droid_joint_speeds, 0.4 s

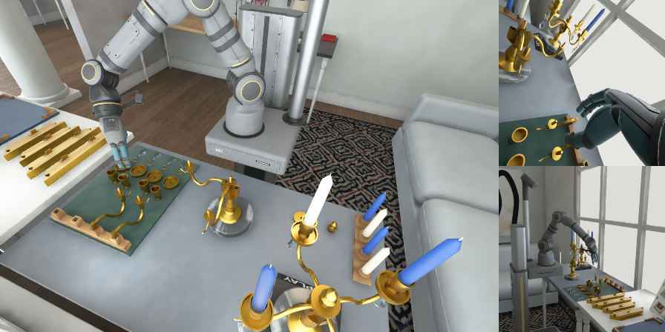R joints 51 21 1 109 49 60 -119, 391 -235 205, 7 4 -100, 78 62 8, 38, tips 12 14 105, 20 65 105, 6 64 105. Torso joints 572. Base. Camera 721 212 656, -69 -20 -70, -34 94 7

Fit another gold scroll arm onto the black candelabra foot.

[-0.02, 0.13, 0.00, 0.11, 0.38, -0.55, 0.15, 0.52, 0.000, 0.000, 0.000, 0.000, 0.000, 0.000, 0.000, 0.000, 0.000, 0.000, 0.000, 0.000, 0.000]
